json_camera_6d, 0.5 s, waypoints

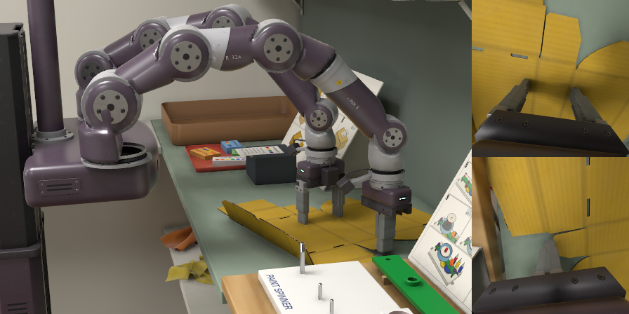R 291 172 1537, 2 97 25, -48 -21 85, 0. L 187 126 1732, 2 96 26, 88 -14 45, 81. Base. Camera 584, -2 -97 -26
{"right": {"position": [0.291, 0.172, 1.537], "rotation": [-0.878, 0.139, -0.458, -0.478, -0.209, 0.853], "gripper": 0.000}, "left": {"position": [0.187, 0.126, 1.732], "rotation": [-0.473, -0.223, 0.852, 0.881, -0.140, 0.452], "gripper": 0.081}, "base": [0.000, 0.000, 0.000]}

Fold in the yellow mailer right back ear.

{"right": {"position": [0.274, 0.122, 1.556], "rotation": [-0.878, 0.133, -0.459, -0.478, -0.220, 0.850], "gripper": 0.000}, "left": {"position": [0.185, 0.138, 1.735], "rotation": [-0.478, -0.227, 0.849, 0.878, -0.141, 0.457], "gripper": 0.081}, "base": [0.001, 0.000, 0.000]}
